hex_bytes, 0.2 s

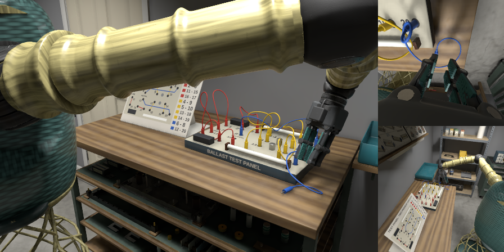R 321 338 711, -38 90 -22, 50 0 -86, 26. Base. Camera 441, -1 33 95, 100 2 0

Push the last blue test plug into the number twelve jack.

81D80A833800800800C41800800800
